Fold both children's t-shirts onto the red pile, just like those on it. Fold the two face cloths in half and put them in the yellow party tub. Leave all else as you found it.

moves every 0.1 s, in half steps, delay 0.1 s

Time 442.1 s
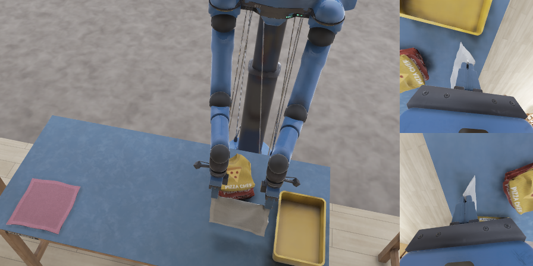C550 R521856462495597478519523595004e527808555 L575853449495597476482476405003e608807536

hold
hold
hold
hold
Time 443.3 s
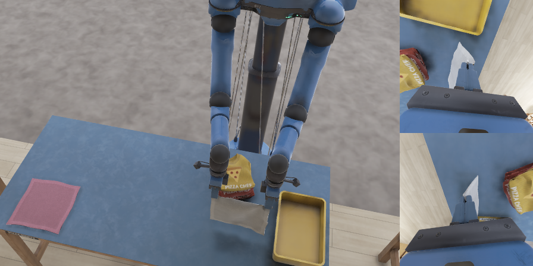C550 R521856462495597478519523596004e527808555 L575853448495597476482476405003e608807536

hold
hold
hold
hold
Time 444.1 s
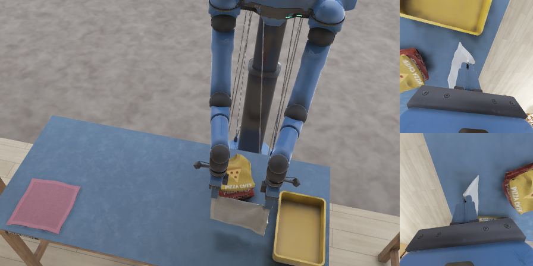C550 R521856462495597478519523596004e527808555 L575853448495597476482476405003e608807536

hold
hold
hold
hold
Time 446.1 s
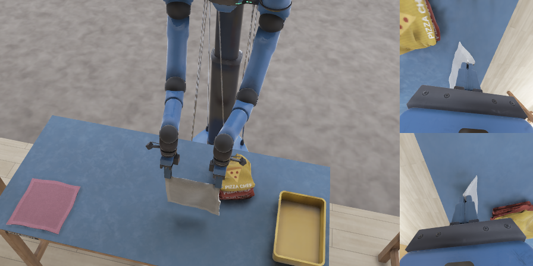C550 R468856488495597478519523596004e477808579 L522853474495597476483476405003e558808560

B489452501
B490456501
B490460500
B492466500
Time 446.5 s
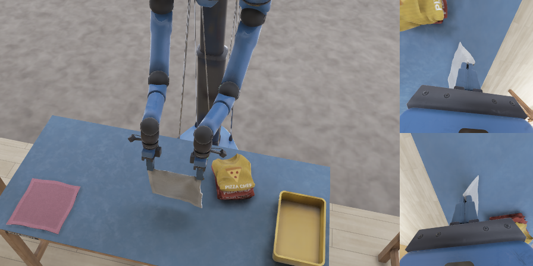C550 R449856497495597478519523596004e457808589 L503853484495597476483476405003e538808570

B493472500
B495479500
B497486500
B499493500
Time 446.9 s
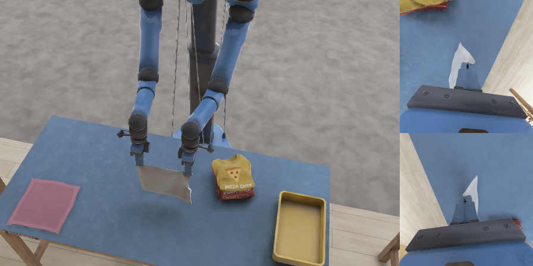C550 R437856503495597478519523596004e445808594 L492853489495597476483476405003e526808576

hold
hold
hold
hold
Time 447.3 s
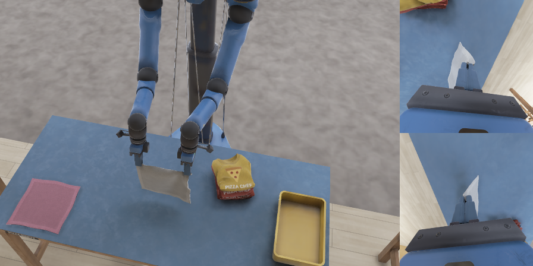C550 R437856503495597478519523596004e443808595 L492853489495597476483476404003e524808577

hold
hold
hold
hold
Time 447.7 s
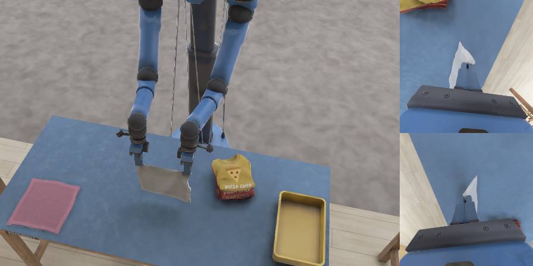C550 R437856503495597478519523596004e443808595 L491853489495597476483476405003e524808577

hold
hold
hold
hold
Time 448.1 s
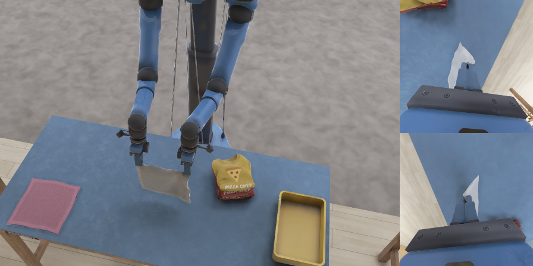C550 R437856503495597478519523596004e443808595 L492853489495597476483476404003e524808577

R498498508498496501500 L499500519498496501500
R495500516496492500500 L498502538497492499500
R493500524496488500500 L497504552496488500500
R491498530496486500500 L495502562496486500500
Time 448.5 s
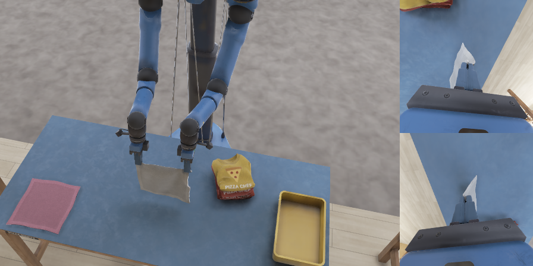C550 R436856505496597476515524596004e443811597 L491854494496597475487474404003e525812580

R490498531493484499500 L495504566495486498500
R490500531493484499500 L493504566495486498500
R491500530496486500500 L492506564496486500500
R491500530496486500500 L491506562496486500500
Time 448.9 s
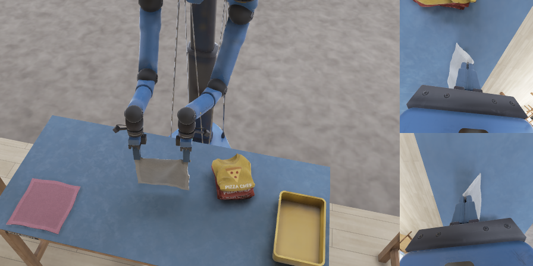C550 R434856512499596471504529596004e441818605 L490854509499595470497470405003e525822592

R490502531494484501500 L491506562497486499500
R490502531494484501500 L490506565497484499500
R490502533495484498500 L489506563496484500500
R489502534495484498500 L487506564496486500500
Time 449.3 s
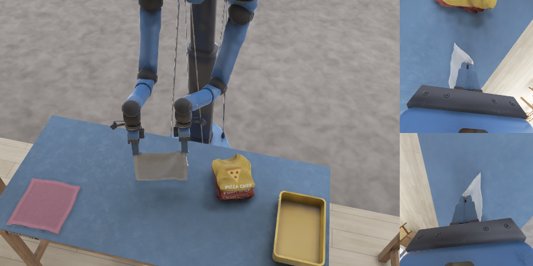C550 R432856518502595467492533594004e440824612 L487856523503594467508467406003e526829603

R490502535493486499500 L485506568495486498500
R488502536495486498500 L483504569495486498500
R487502539495484498500 L479504573495486498500
R487502543495484498500 L477504579494484497500
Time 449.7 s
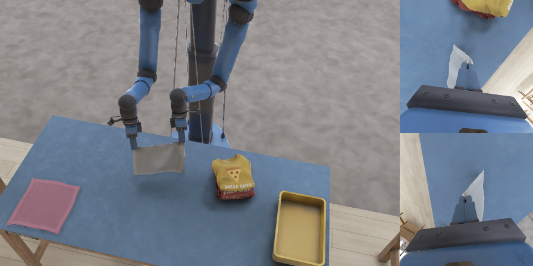C550 R429857526508593464482537591004e438830620 L484857538507593464518463409003e527834614

R485504547495486498500 L475504580494484497500
R484504545494486497500 L473504581495486498500
R486504544492484498500 L474504578495486498500
R486504542493484499500 L474504573495484498500
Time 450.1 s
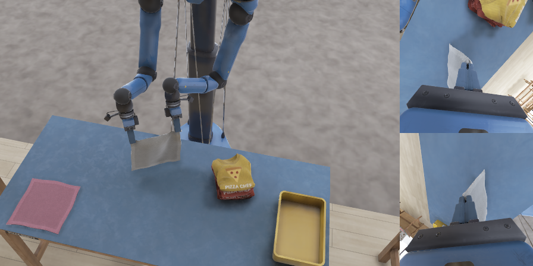C550 R426857537514591460473542587004e437834630 L478858556513591460527458413003e528837623

R488506536495486498500 L476506565495484498500
R489508534495486498500 L478508560495486498500
R490510528494486497500 L481508549495486498500
R494510522494486497500 L486508537495486498500
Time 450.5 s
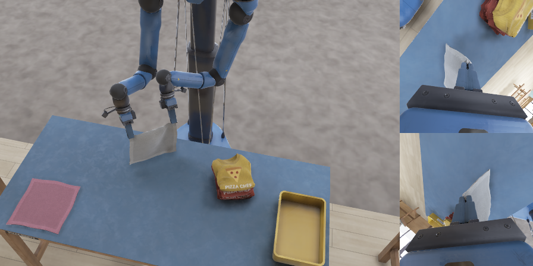C550 R423859545519589458464547581004e437837638 L473859570519588458536453419003e527838629

R496514514496486500500 L492512523496488497500
R498518505498490501500 L497518511499490498500
R502524499503494501500 L498522501501494502500
R503526496504498503500 L501524497505498504500
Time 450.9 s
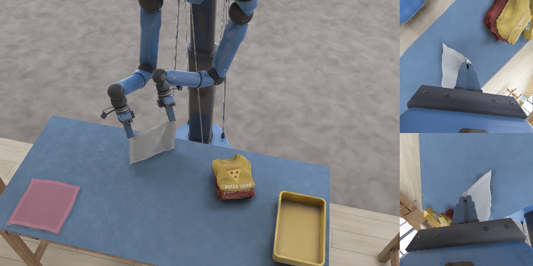C550 R422863547524587457458549576004e436838642 L471863575524587457542451424003e526837631

R502516499 L504516498
L502506499
hold
hold
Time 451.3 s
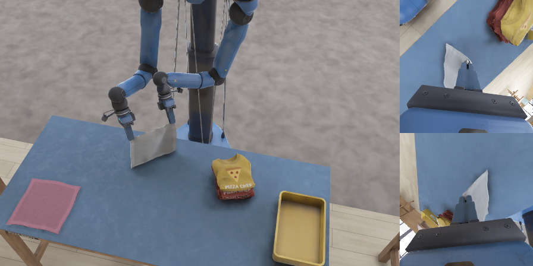C550 R423866547523588459457547577004e437838642 L471866574523588459543453423003e527838631

hold
hold
hold
hold
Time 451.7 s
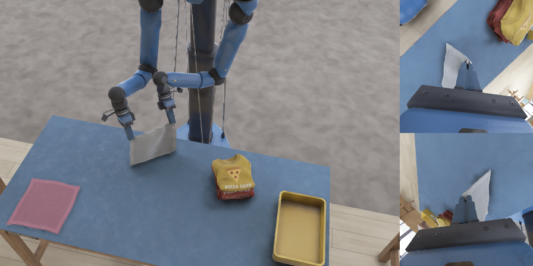C550 R422866547523588459457547577004e437838642 L471866574523588459543453423003e527838631

hold
R500498500
hold
hold
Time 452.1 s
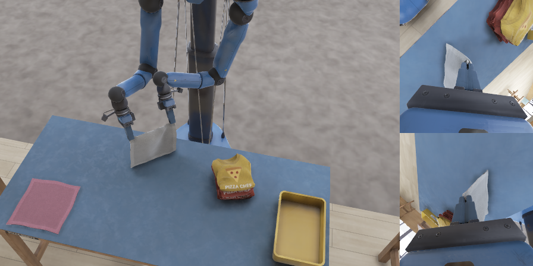C550 R423865547523588459457547577004e437838642 L471866574523588459543453423003e527838631

hold
hold
hold
R506502490503498501500 L504502491503500501500
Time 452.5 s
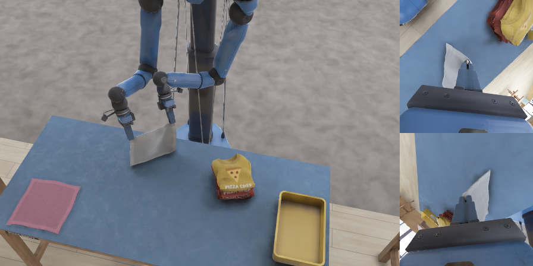C550 R423865547523588459457547577004e437838642 L471866574523588459543453423003e527838631

R512508480506498503500 L510506481504498503500
R516512471507500505500 L516512471506498503500
R518516465507500505500 L519516464507500505500
R518520465509498504500 L519520464507500505500
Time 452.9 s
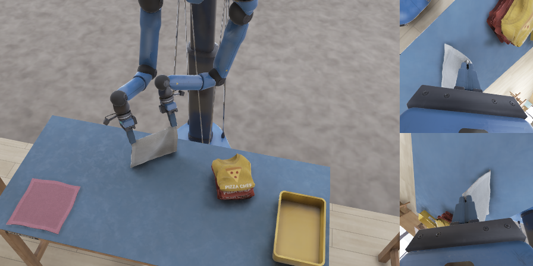C550 R425868542521590463455543579004e437837638 L474868569521590463544457421003e527838629

R518522467507498505500 L519522469507500505500
R518524470506500503500 L516524471507500505500
R517526473506500503500 L516526471506500503500
R517528473507500505500 L516528471506500503500
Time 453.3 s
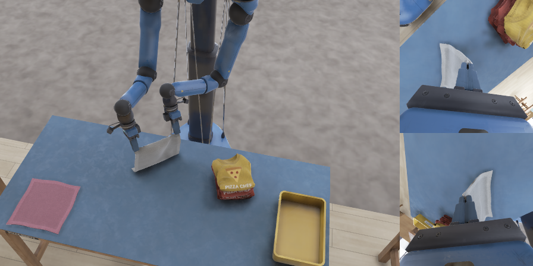C550 R429873535519593469454536581004e437834630 L478873562518593468546464419003e529838627

R516530471507500505500 L517530473507500505500
R517530473506500503500 L517532473507500505500
R515530473505500504500 L517532473506500503500
R515530473505500504500 L516528471506500503500
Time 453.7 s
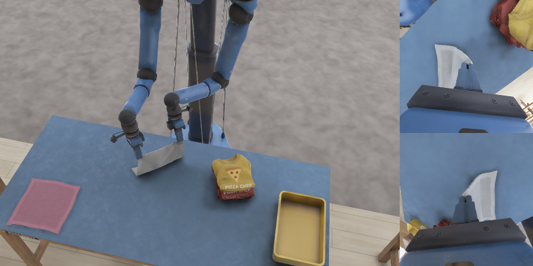C550 R433880528516595474453531583004e438831623 L481880556515595473547469417003e531838625

R517528473506500503500 L515528473506500503500
R516526471507500505500 L515528473506500503500
R516528471507500505500 L516530471506500506500
R516530471506500503500 L516530471506498506500
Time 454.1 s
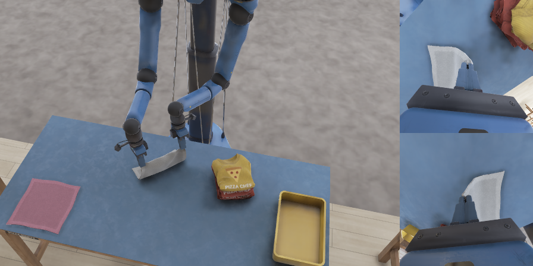C550 R436887522512597478452525584004e439826615 L485887549513597478547475416003e531837621

R517528473506500503500 L517528473506500503500
R513526474506500503500 L513526474506500503500
R513524477505500504500 L513524477506500503500
R511518483504500503500 L511520483
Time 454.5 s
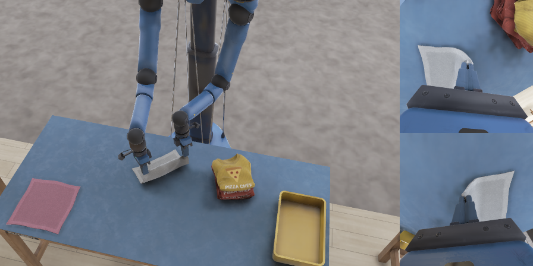C550 R440894516510598483451519585004e440818604 L488893543510598483549481415003e531836617

R508512489504500503500 L508512489501500502500
L504504495501500502500
R500500500
hold
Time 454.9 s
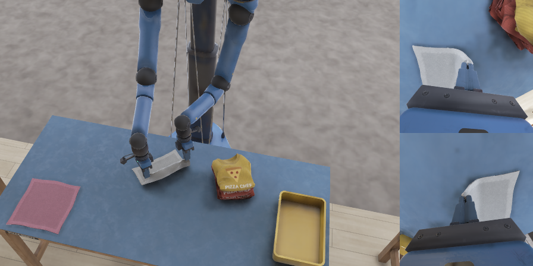C550 R441896514508599485451517585004e441811597 L490896541508598485549483414003e531835615

hold
hold
hold
R495500507 L495500507
R490500515 L488502516
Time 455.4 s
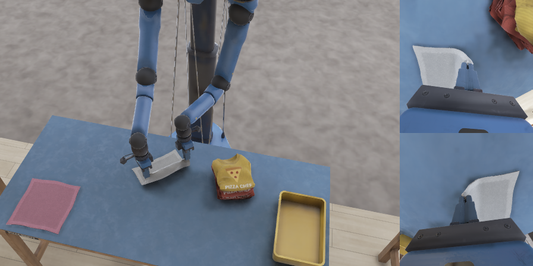C550 R441896514509599485451517585004e441811597 L490896541508598485549482414003e531835615

R485500522500502500500 L481502524502500499500
R479502525 L479502528
R478504526 L478504530
R481506524 L479506528500500500500
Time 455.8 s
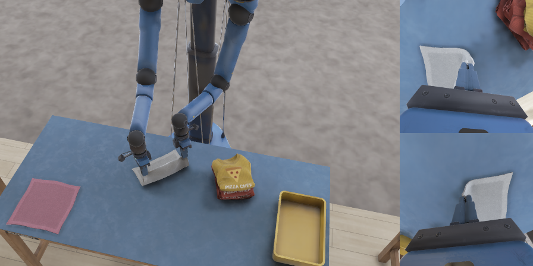C550 R438896518508598485452517586004e440817603 L486896545509598485548483414003e531836617

R483512523499500498500 L479512525497500499500
R483518523497500499500 L482518526
R482520521497500499500 L482520526497500499500
R484522520497500499500 L481522524
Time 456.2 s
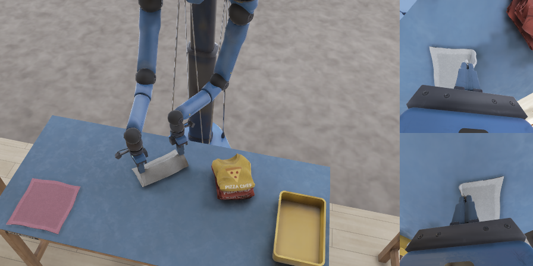C550 R434899523509598484452519586004e438822609 L481899551510598484548481414003e530836620

R484524520497500499500 L483522523497500499500
R486524519497500499500 L484522520
R486524517 L486526519497500499500
R487526514497500499500 L485526518497500499500
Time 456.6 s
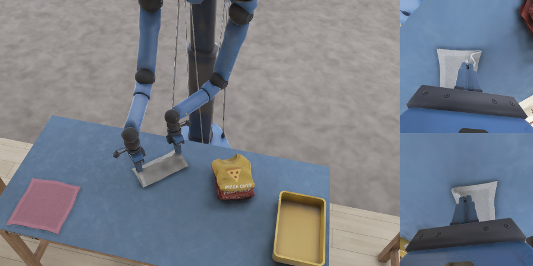C550 R430904527510598482452521585004e437825614 L478904556511598482548479415003e529837622

R490526515496500497500 L488526516499500498500
R492524514 L489524513499500498500
R491520509 L492518511497500499500
R494514506 L495514507
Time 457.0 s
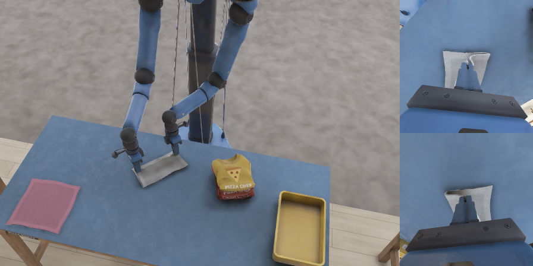C550 R428910530512597480452523585004e436827616 L475910560512597480548477415003e527836622

L498508505
hold
R501500502499500498500
hold
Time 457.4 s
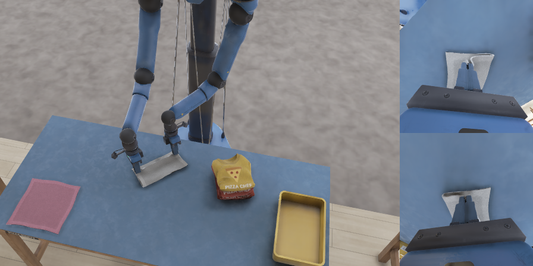C550 R427912531511597480452523585004e435826616 L474912561512597479548476415003e527836623

hold
hold
hold
hold
R496500505 L499502503
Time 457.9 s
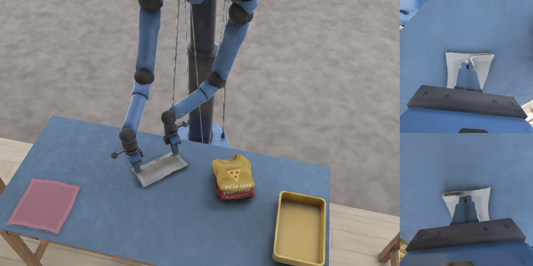C550 R427912531512597479453524585004e435827616 L474912561512597479548476415003e527836623

R492502511 L497504504
R491506516 L497506506
R489510517 L495508507499500498500
R490512515499500503500 L496512509
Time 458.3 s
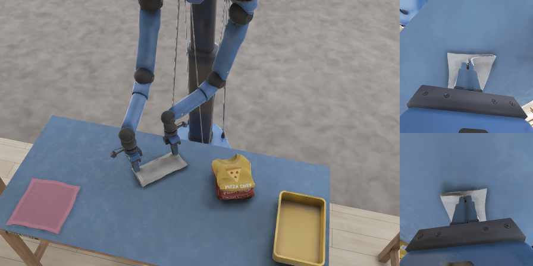C550 R425913534512597479452524585004e435828618 L473913562512597479548476415003e527836623

R491514512 L496514509
R493516513 L497514506501500502500
R496514509503500501500 L497514506
R497512506 L498512505501500502500
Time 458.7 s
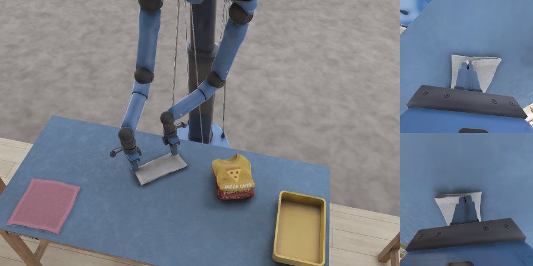C550 R423916536511597479452524585004e435829621 L472916563512597479548476415003e526836623

R497508504 L497510504
R499506503 L498504501503500501500
L500500500
hold
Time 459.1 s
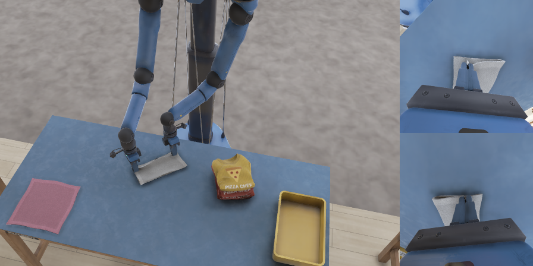C550 R423918537511597480452523585004e434829620 L472918564511597480548477415003e525836622

hold
R500498500501500502524 L500500500500500500525
hold
hold
hold
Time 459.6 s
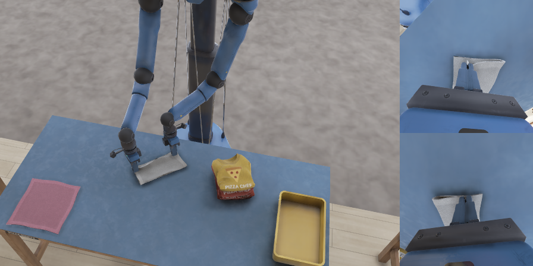C550 R423918537510597480452522585004e434829620 L472918564511597481548477415003e525836622

hold
hold
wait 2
R499500503 L499498503
R495498512499500498500 L493498513497500499500
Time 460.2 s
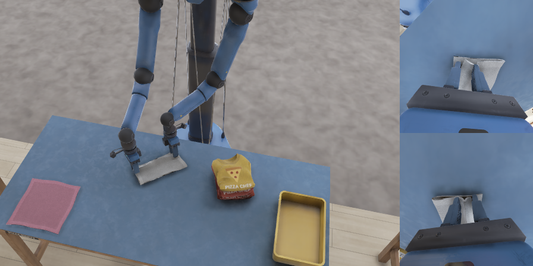C550 R423918537510598480452522585028e434828620 L472918564511597481548477415028e525836622

R489494522496500497500 L488494525495500498500
R485486531495500496500 L482484535495500498500
R482474533495502496500 L480474538495500498500
R488466532496504497500 L486468528496504497500
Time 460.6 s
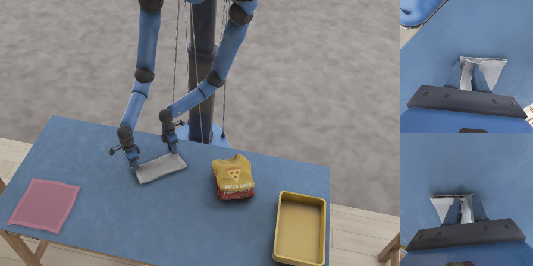C550 R421917541512597478452525584028e434832626 L469917569512597478548475416028e525836625

R495466528499508498500 L493466515501510497500
R504468523501518497500 L505468504504520498500
R512472521503524496500 L516472496504528498500
R518474520504526495500 L525472491505532497500
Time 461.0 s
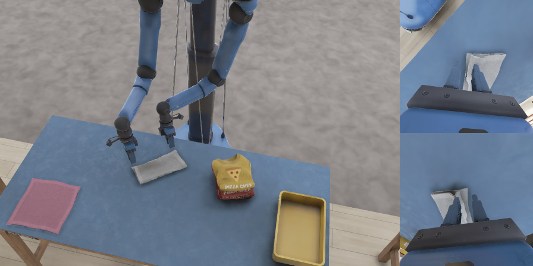C550 R419909548512596476460527587028e436836636 L468909573512596476540473412028e528838628

R522474520504528495500 L530474488506532499500
R525476521504528495500 L533476484506532499500
R526478518504528495500 L537480484505532497500
R527482517503526496500 L534482484505532497500
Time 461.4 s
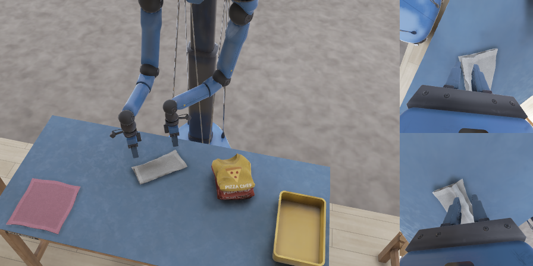C550 R424903552511597476480525595028e439839642 L474904570507597478517477404028e534839630

R528488519504526495500 L530486484505532497500
R527492517504528495500 L524490485505532497500
R525496516504528495500 L517496486506532499500
R527498517504526495500 L513498486504532500500
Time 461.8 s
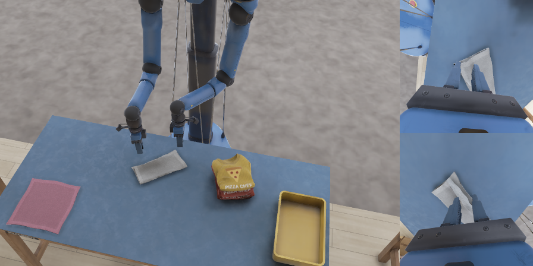C550 R430900556509597477502523597028e442840647 L481900567504598481492481402028e538840631

R527498517504526495500 L508498486505532502500
R529500516504526495500 L507500483505532502500
R531500515504526495500 L507500480505532502500
R531502515504526495500 L506500478505532502500
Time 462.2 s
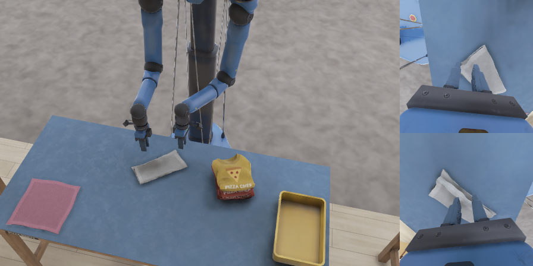C550 R436900560507597479522519596028e444841651 L483900563499599485468485407028e539840630

R533502514504526495500 L504502477505532502500
R534502513505526497500 L503502476505532502500
R534502513505526497500 L502502474504532500500
R535502515504526495500 L502504474504530500500
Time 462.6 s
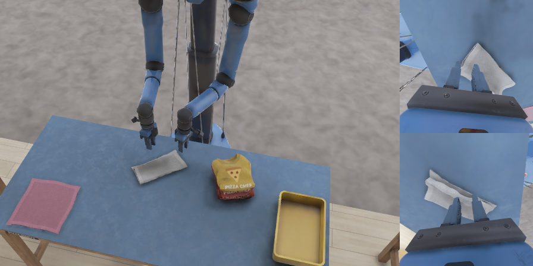C550 R443900563506598481542515590028e445841654 L484901558494599490446489417028e538839626

R537502514504526495500 L501504472505530502500
R538504511504526495500 L500506470505532502500
R538504511504526495500 L499506469505532502500
R536506512504524495500 L496506472505530502500
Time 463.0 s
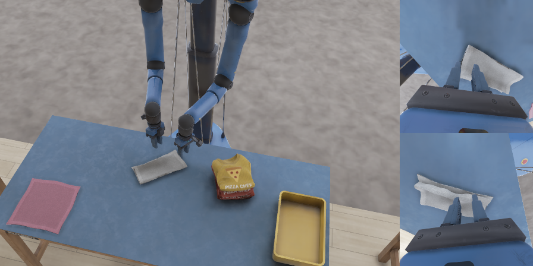C550 R452901566505598483560511579028e446841656 L484902552492600496427491432028e535837620

R533506510503522496500 L497508474505526502500
R527506508503518496500 L496506480503520501500
R519504506504512498500 L497504486502514499500
R510500501 L498502492500508500500
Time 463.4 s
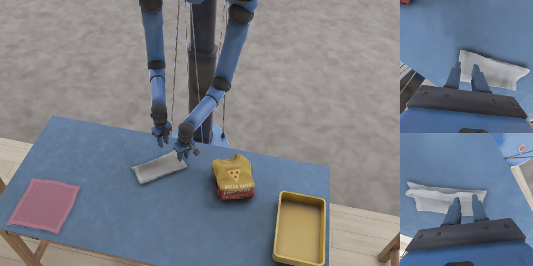C550 R459902568505599484573507568028e447841656 L484904546491600502415493448028e532834612

hold
hold
L501498502
hold
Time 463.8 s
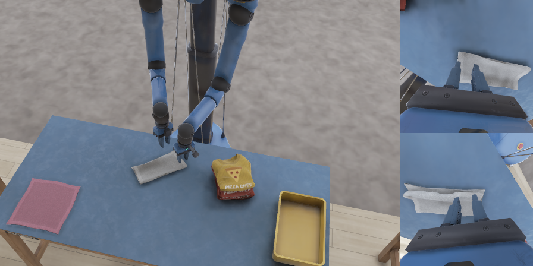C550 R460903568505599485574506567028e447841656 L483904545491600502413493451028e531834611

R503500501500502500508 L500500500502500499508
R512504498503506501500 L498502496
R525508495505512502500 L497504495502500499500
R535512492510518501500 L496510493504500498500
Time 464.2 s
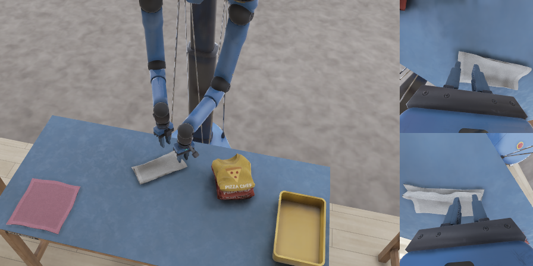C550 R461903568504599486576506565028e447841655 L483904545491600503413494451034e531833610

R536520491513520502500 L493516492505500497500
R527524492514522504500 L494520494504500495500
R516526496511520503500 L498524496504500495500
R507530501507512501500 L500528500
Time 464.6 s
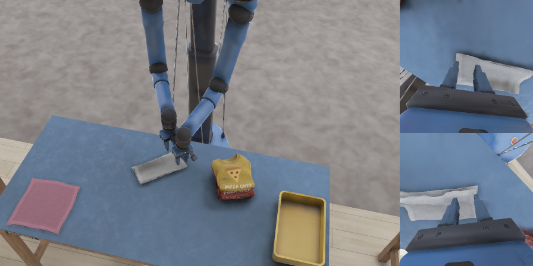C550 R468907566500600495585503553036e450840647 L482907544493600506413497451036e528831606

R501532502504504498500 L501528502502500499500
R500526500 L501524502501500497500
R500518500 L500520500
R500510500
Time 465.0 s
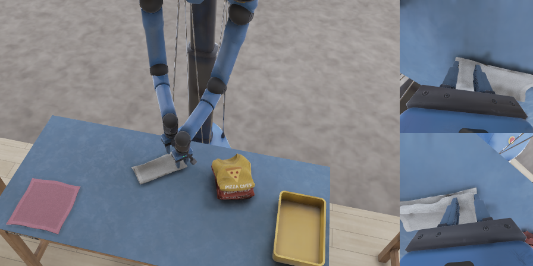C550 R469914566500600498587501549036e451839644 L482914543495600508413500451036e526828602

L500502500
hold
hold
R501502502 L500500500
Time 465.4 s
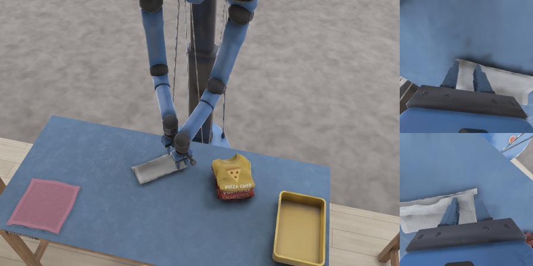C550 R469915566501600498587501549036e451839643 L482915544496600508413500451036e525828602

R499510503 L499508503
R498518505502500499500 L497516504
R498522505 L497520504
R500520504 L497520504
